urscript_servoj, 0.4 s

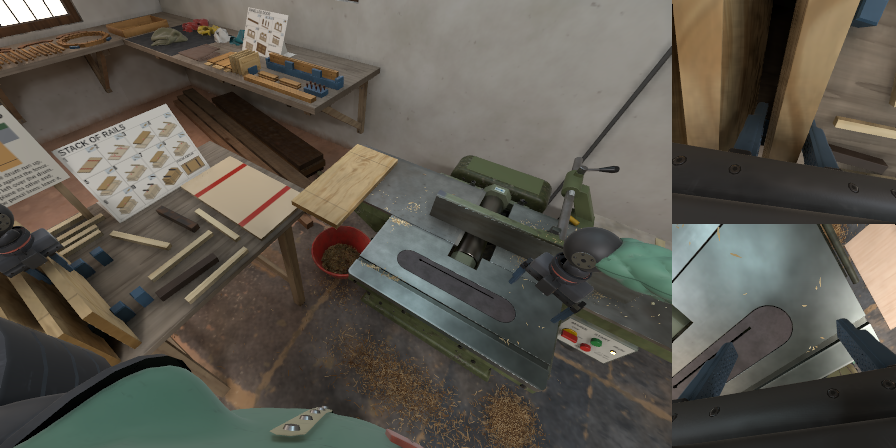R joints 68 71 -94 123 70 -74 -80, 574 -371 934, 0 0 -100, -70 -71 0, 110. L joints 93 119 -116 109 81 -68 -118, 296 834 946, -1 0 -100, 94 -34 0, 36. Torso joints 826. Base. Head 16 49. Camera 131 24 1582, 63 18 -75, 27 -96 0
servoj([1.1928, 1.2371, -1.6364, 2.1396, 1.2243, -1.2844, -1.4028]) # right
rq_move(1) # right
servoj([1.6209, 2.0719, -2.0257, 1.8957, 1.4103, -1.1927, -2.0542]) # left
rq_move(172) # left
set_torso([0.826])
set_base([0.000, 0.000, 0.0000])
set_head([0.2780, 0.8508])

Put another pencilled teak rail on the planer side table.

servoj([1.1945, 1.2354, -1.6355, 2.1401, 1.2255, -1.2878, -1.4013]) # right
servoj([1.6255, 2.0637, -2.0439, 1.8836, 1.4113, -1.1783, -2.0570]) # left
rq_move(255) # left
set_base([0.000, 0.000, 0.0002])
set_head([0.2750, 0.8492])
